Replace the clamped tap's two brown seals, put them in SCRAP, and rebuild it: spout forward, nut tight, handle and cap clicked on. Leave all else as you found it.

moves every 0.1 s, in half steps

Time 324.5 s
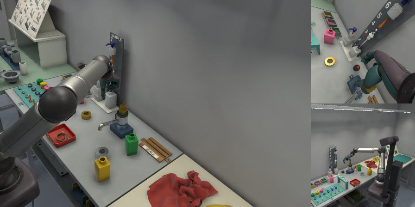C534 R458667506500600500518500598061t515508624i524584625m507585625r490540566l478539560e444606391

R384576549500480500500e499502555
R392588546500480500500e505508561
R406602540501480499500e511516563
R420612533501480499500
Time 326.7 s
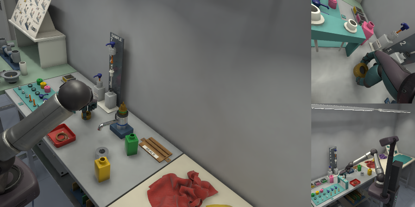C534 R432711518500600500497500600048t515515624i524577625m507579625r490540566l478539560e448614415

Rt500504500m500496500
Rt500499500i500501500m500496500
Rm500496500
Rt501504500i500498500m500499500
Rt501512499i500494500m500497500r500500498l501501498
Rt501519497i499492499m500495498r500500497
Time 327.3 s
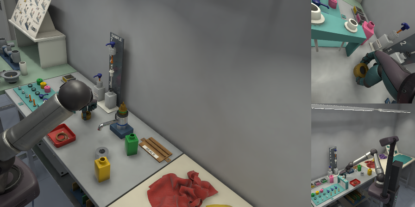C534 R432711518500600500497500600045t515515624i524575625m506576625r490540566l479539559e449614415

Rt501518497i499492499m500493498l501500497
Rt501519497i499491499m500492498r500500497l501500497
R501492499t501518497r500500497
R501480499r500500497l500500498
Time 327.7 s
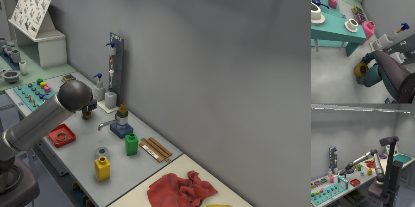C534 R432711518500600500497500600043t515517624i524575626m507576625r490540562l479539556e449614415

R501456499500494500500i499490498r500500497l500500498
R503426497501484499500
R512402492500472500500r500501497l500501498
R525390487500460500500
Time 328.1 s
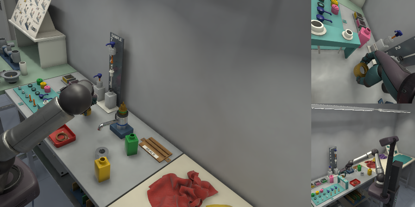C534 R432702518500600500490500599043t514517624i524575625m507576625r490540559l479540554e451616410

R540388479500454500500e562568445
R552390474501450501500t502518497r500501498l500501498
R563396468501450501500
R572402465501450501500
